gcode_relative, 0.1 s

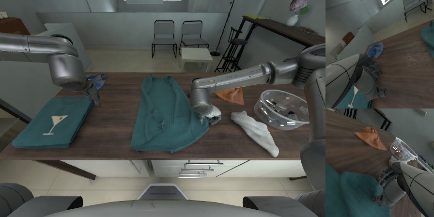R 488 -245 867, 0 0 -100, 32 -95 0, 34, tips 14 24 134, 25 74 136, 6 74 135, -11 75 132. L 515 322 1004, 0 0 -100, -82 -57 0, 40, tips 14 -23 134, 25 -79 135, 6 -78 135, -11 -79 131. Base. Head 0 49. Camera 133 1 1378, 66 0 -75, 0 -100 0

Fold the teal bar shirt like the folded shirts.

T1 G91 G1 X0.0 Y0.0 Z0.0 A0.0 B0.0 C0.0 S26.3
T1 M100 (index) 0.0 -1.4 0.0
T1 M100 (middle) 0.0 -1.4 0.0
T1 M100 (ring) 0.0 -1.4 0.0
T2 G91 G1 X0.0 Y0.0 Z0.0 A0.0 B0.0 C0.0 S39.7
